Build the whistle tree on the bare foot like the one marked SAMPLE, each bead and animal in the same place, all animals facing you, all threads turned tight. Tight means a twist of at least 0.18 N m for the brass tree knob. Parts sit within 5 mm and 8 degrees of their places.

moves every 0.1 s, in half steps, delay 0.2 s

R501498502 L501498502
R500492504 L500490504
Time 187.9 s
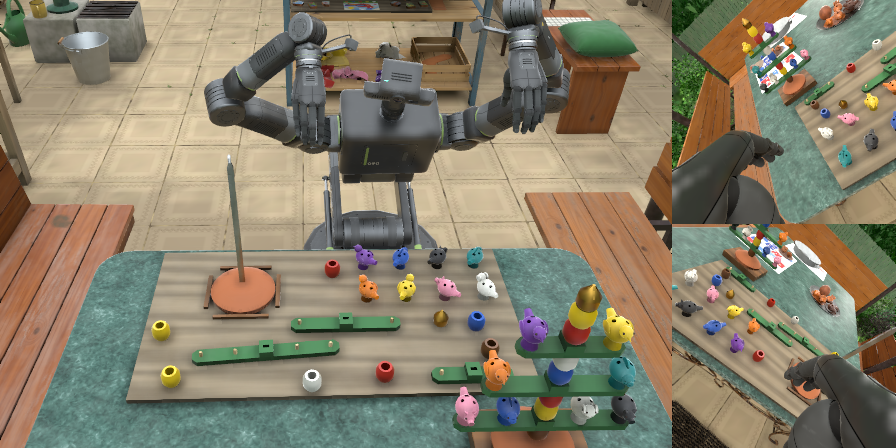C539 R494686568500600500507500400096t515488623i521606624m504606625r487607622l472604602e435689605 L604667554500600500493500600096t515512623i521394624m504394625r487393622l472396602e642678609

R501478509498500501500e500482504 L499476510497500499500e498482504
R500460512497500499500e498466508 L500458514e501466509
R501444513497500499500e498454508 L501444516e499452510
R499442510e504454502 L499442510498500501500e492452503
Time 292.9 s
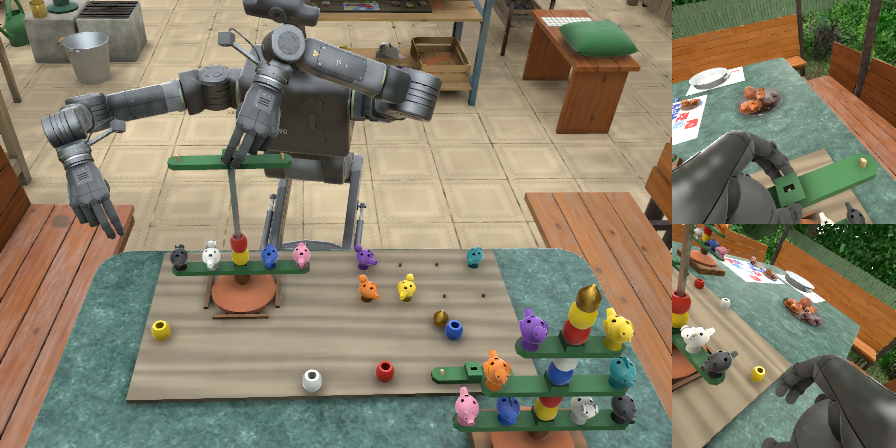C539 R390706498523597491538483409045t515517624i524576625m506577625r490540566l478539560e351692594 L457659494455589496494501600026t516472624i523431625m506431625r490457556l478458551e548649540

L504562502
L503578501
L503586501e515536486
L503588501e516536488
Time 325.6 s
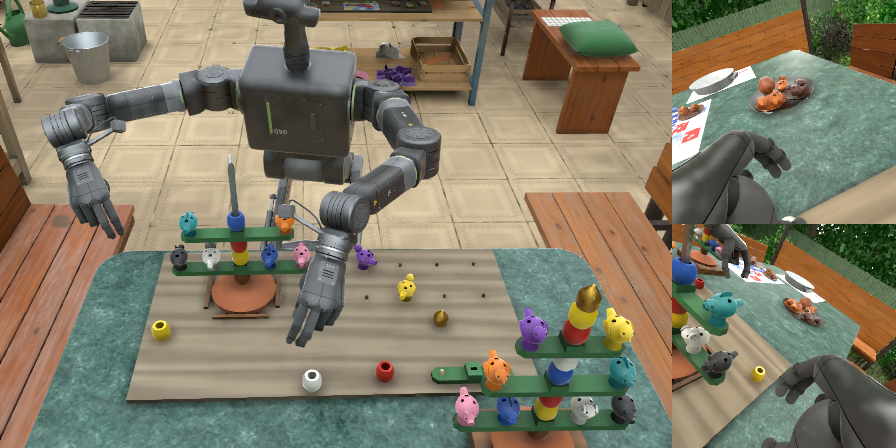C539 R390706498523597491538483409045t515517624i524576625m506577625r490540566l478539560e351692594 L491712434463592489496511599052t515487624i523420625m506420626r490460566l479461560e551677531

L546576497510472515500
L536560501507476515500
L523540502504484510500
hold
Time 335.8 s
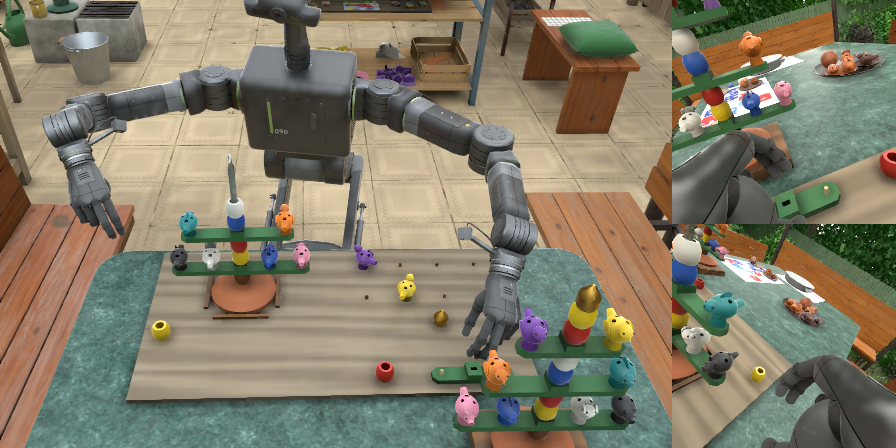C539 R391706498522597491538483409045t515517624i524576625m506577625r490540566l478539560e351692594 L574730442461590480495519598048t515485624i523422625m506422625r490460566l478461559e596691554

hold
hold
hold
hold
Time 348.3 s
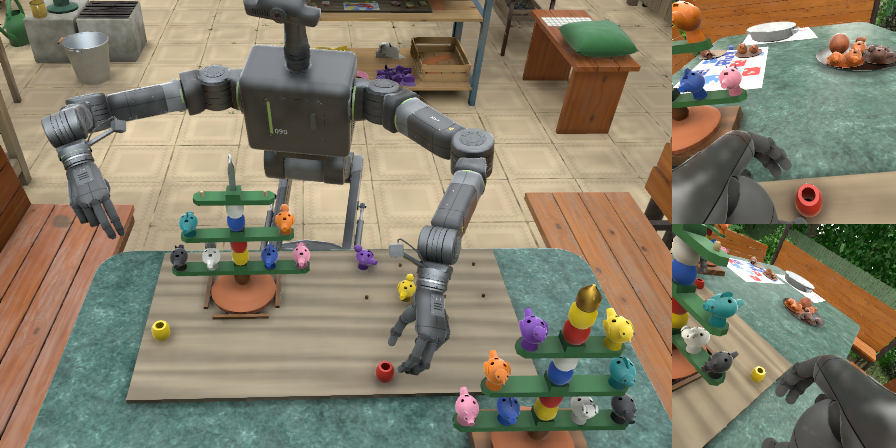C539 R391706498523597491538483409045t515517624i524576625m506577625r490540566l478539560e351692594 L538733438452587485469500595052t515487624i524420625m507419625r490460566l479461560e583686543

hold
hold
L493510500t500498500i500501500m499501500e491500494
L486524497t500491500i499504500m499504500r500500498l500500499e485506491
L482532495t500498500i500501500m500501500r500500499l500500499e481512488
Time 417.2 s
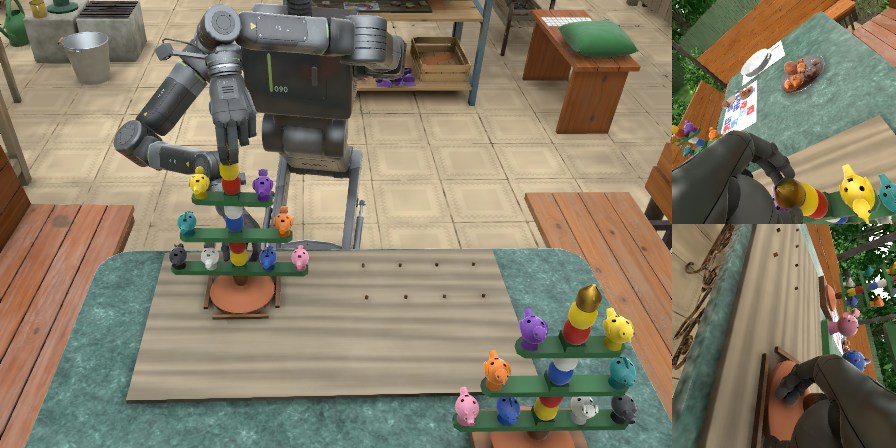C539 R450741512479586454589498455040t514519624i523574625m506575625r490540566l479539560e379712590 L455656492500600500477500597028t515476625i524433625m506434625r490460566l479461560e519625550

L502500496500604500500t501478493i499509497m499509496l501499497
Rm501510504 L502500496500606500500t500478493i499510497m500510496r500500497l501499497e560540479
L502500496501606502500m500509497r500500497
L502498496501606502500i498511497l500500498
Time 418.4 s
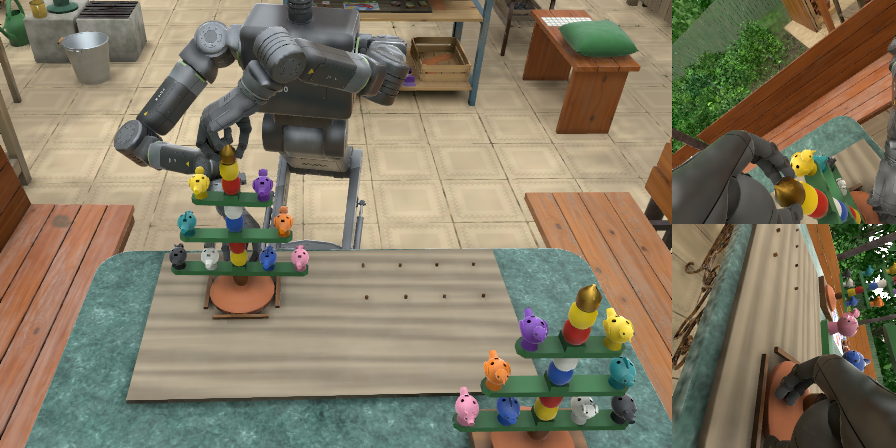C539 R450741512479586454589498455040t514519624i523574625m506575625r490540566l479539560e379712590 L455656492500600500599500511024t516473624i524433625m506434625r490459558l478459553e529640541

L500500500501398502500t501502500i500498500m500498500
L500500500501394502500t501503500i500497500m500497500e504450518
L499500498501390502500t500503500m500497500
L499498498500390500500i500499500r500500502l500500502
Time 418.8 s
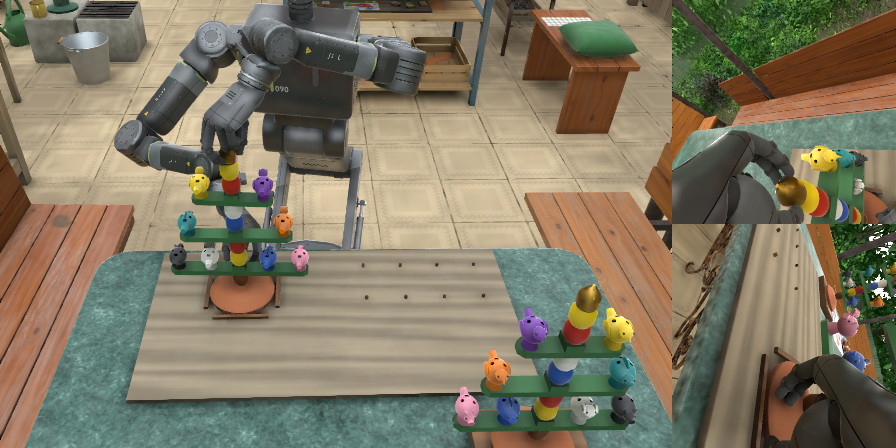C539 R451741511478586454589498454039t514519624i523574625m506574625r490540566l479539560e379712590 L456656492501600500576500565029t516475624i524430625m506432625r490459560l478460554e538635542

L499500498500392500500m500498500r500501503e424460526
L499500498500396500500t499496500i500502500m500502500r500500506l501501505
Rm501512503 L499500498500420500500t499495500i500505500m500504500
L500500500500452500500t500499500r500500503
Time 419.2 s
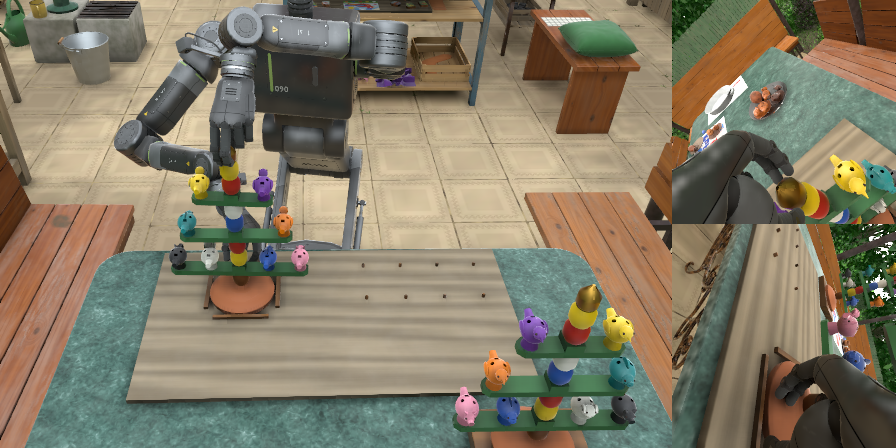C539 R451741512478586454589498455040t514519624i523574625m506574625r490540566l479539560e379712590 L456656492500600500500500600034t516478624i524428625m506429625r490460562l478460556e529626547

L503500498502494499500t500501500i500505500m500504500
L505500497503532501500t501497499i499500500m501500500
Rm500510503 L504500495503570501500t501489498i499503499m500503499r500500498l500500499e568506484
L503500498501592502500t501482496i499505499m500506498r500500497l500500497
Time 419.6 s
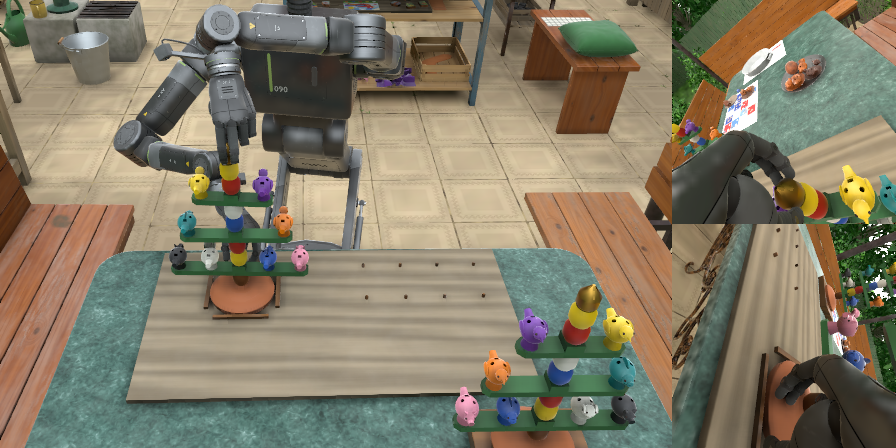C539 R450741512479586454589498455040t514519624i523574625m506575625r490540566l479539560e379712590 L455656492500600500476500597028t515477625i524434625m506433625r490460566l479461559e519624550

L503500498500602500500t501478494i499508498m499508497
L502500496500606500500t500479494i499509498m500508497r500500497
L501500494500606500500t500479494i499511497m500510497r500500497l501499498e537544479
Rm501510504 L501500494501606502500l501499498
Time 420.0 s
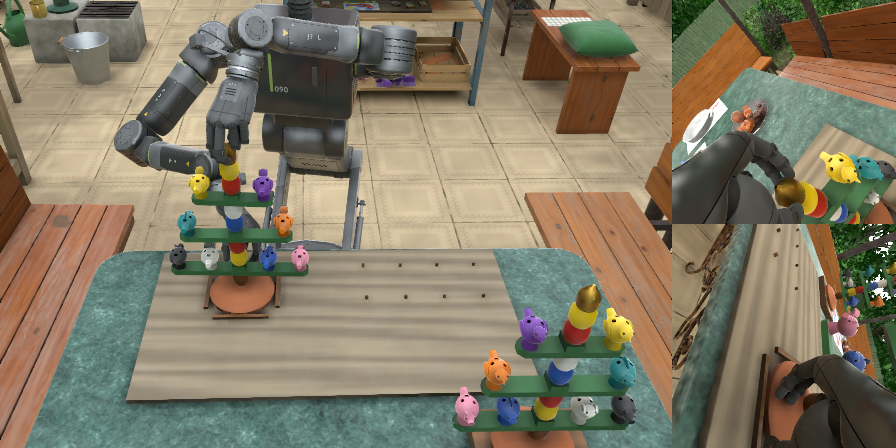C539 R450741512478586454589498454040t514519624i523574625m506575625r490540566l479539560e379712590 L455656493501600500539499592024t517473624i523433625m506434625r490460563l479461557e533628546

L502500496501606502500r500500497l501499498
L502500496501604502500i498510497l500500498
L502500496501584502500t499481494i498509497m499509496r500500497l500500498
L501500497501558502500t499486496i499507498m500507497
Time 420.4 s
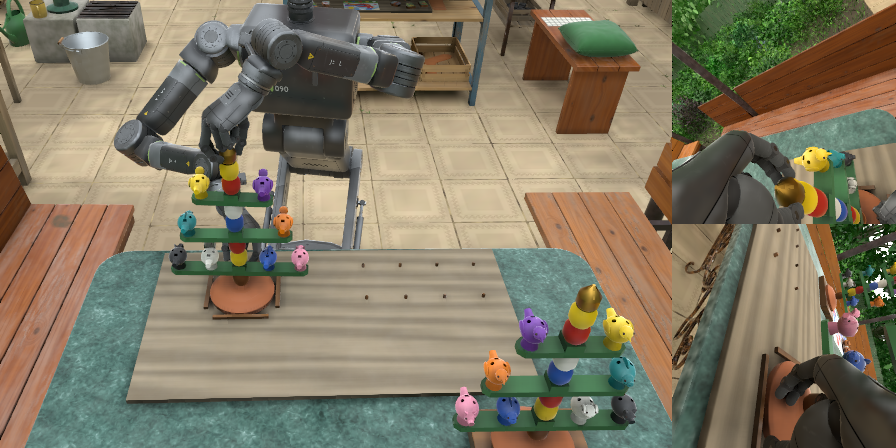C539 R451741512478586454589498455040t514519624i523574625m506574625r490540566l479539560e379712590 L455656493501600500591499541024t517473624i524434625m507434625r490460560l479460554e536637542

L502500496501514502500t499495499i500502499m500502499r500500501l500500501
L502500496500472500500t500501500i501500500m500499500
L503500498500434500500t500501500i500499500m500498500e557484500
L503500498500410500500t500501500i500498500m500498500
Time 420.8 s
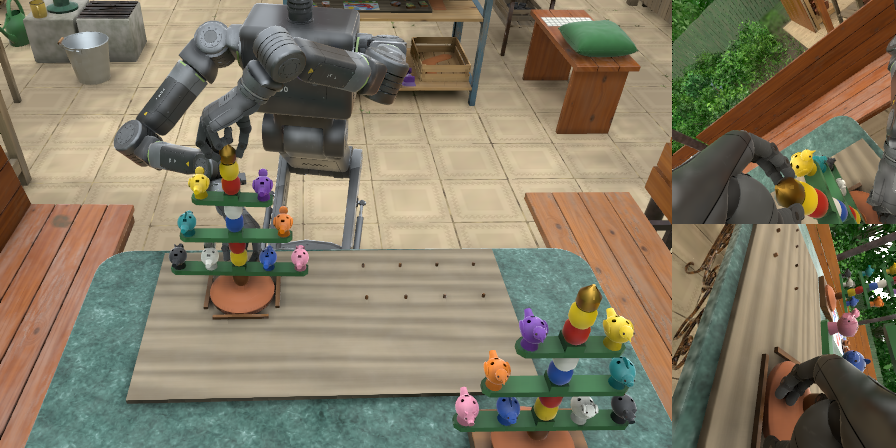C539 R450741512479586454589498455040t514519624i523574625m506575625r490540566l479539560e379712590 L455656492500600500599500514025t517474625i524433625m507433625r491460559l479460554e528640541

L502500499501396502500t500502500i500498500m500498500
L499500498501392502500t500504500i500497500m500496500
L497500499501390502500m500497500
L497500499500392500500r500500501l501500501e450448526
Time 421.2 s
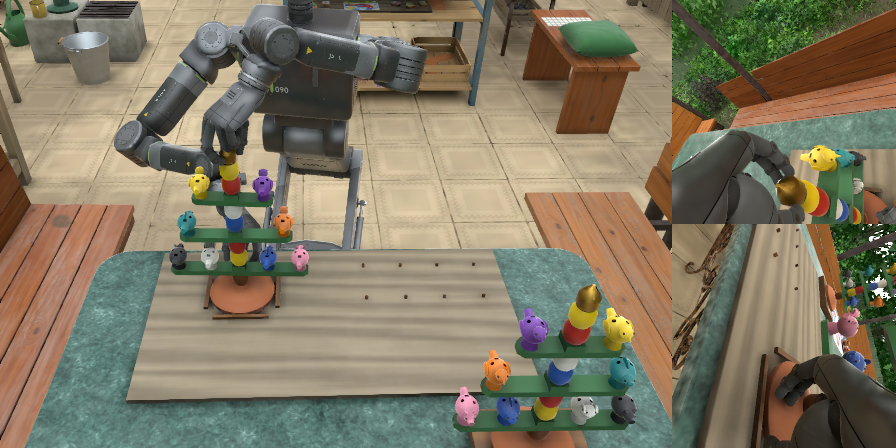C539 R451741512478586454589498455039t514519624i523574625m506574625r490540566l479539560e379712590 L456656492500600500571500570030t517476625i524431625m506431625r491460560l479460554e538635543

Rm501512504 L499498498500392500500t499501500r500500502l501501502
L501498497500394500500t498497500i499502500m500502500r499500506l500501505
Rm501512503 L500500500500418500500t499494500i499505500m500505500
L500500500500446500500t499494500
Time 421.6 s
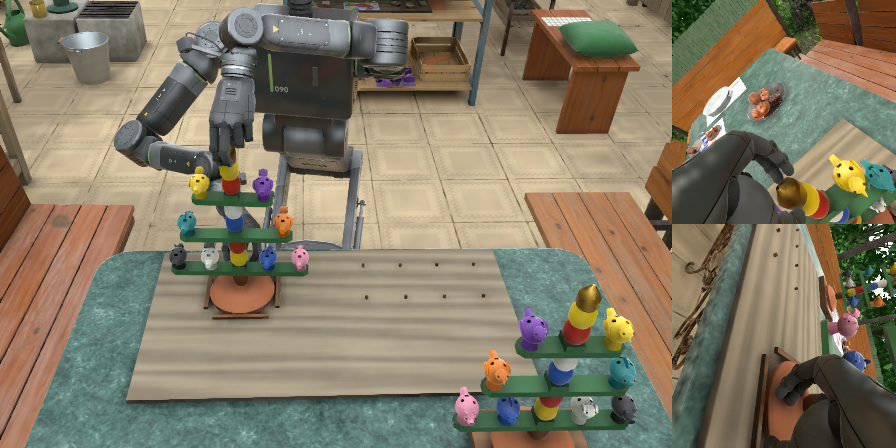C539 R451741512478586454589498455040t514519624i523574625m506574625r490540566l479539560e379712590 L456656492500600500511500599035t516478625i524428625m506428625r491460561l479460555e530625547

L503500498500474500500t500499500i500505500m500505500
Lt501497499i500501500m500500499
Lt502489497i500503499m500503499r500499498l501500499
L501500497503500501500t502480495i499506498m499506498r500500497l501500497
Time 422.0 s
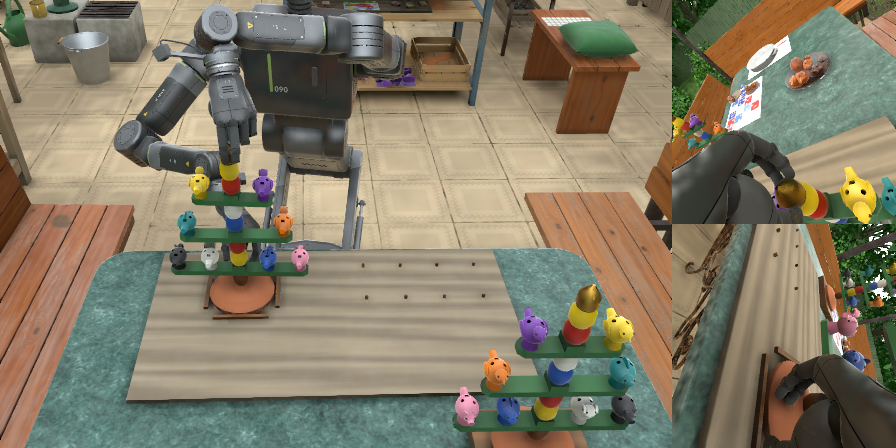C539 R450741512479586454589498455040t514519624i523574625m506575625r490540566l479539560e379712590 L455656492500600499468501595027t514476625i524433626m506434625r490460566l478461560e518624550

Lt502477493i499509497m499508497
Rm501510503 Lr500500497
R497514495 L502500496500500500500i499511497m500508497r500500497l501499497
hold
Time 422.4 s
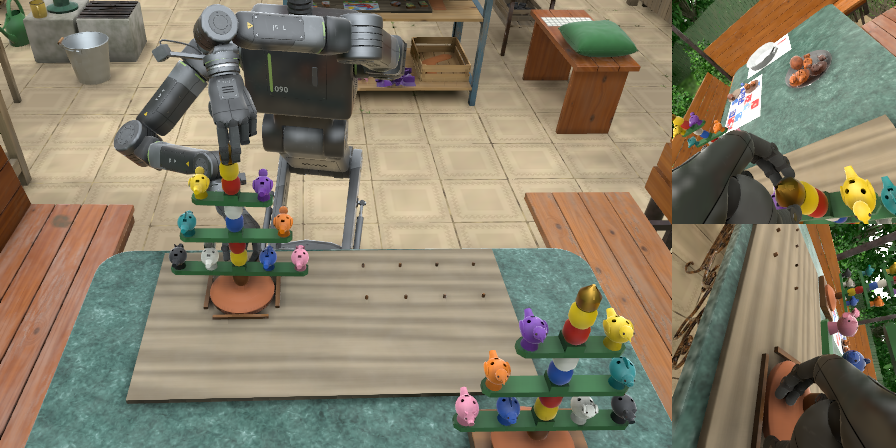C539 R450741512478586454589498454040t514519624i523574625m506575625r490540566l479539560e379712590 L455656493500600500468500595023t514473624i524434625m506435624r490460563l479461557e517624550

R497516495 Lr500500497
L501500494500508500500r500499497l500500498
L501500494500528500500e527494495
L502500496501554502500r500499497l500500498
L502500496501580502500
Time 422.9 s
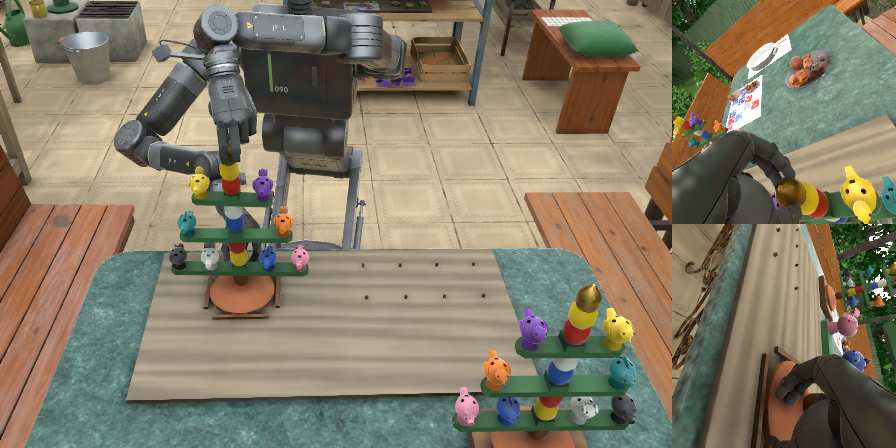C539 R450741512478586454589498454040t514519624i523574625m507575625r490540566l479539560e379712590 L455656493500600500469500595023t514473624i524434625m506435624r490460559l479460554e518624550

L502500496501598502500
L502500496500606500500t503479494r500499499l500499499e572536476
Rm500510504 L501500497501606502500
Ri500501500 L501500497501606502500
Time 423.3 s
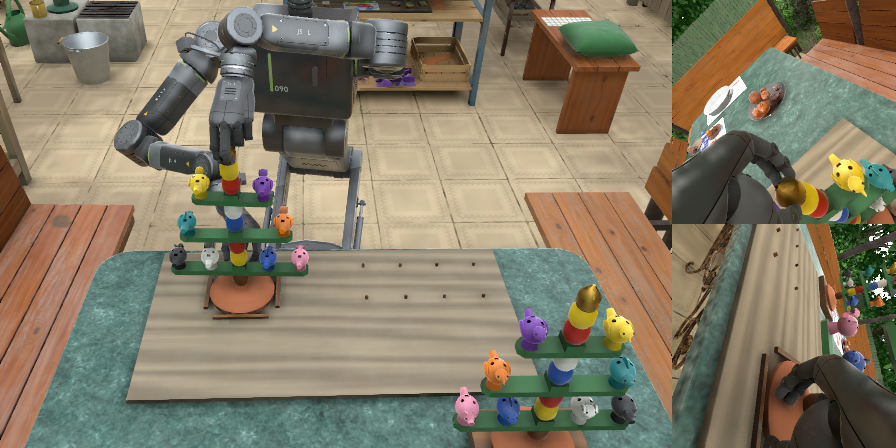C539 R450741512478586454589498454040t514519624i523574625m507575625r490540566l479539560e379712590 L455656493500600500520500598023t515473624i524434625m506435624r490459557l479460552e531626547

L501500497501606502500t502480494i498510497r499498499l500499499
L501500497500606500500
Rm501511504 L499500498500598500500t501481495m500507498
L500500500500576500500
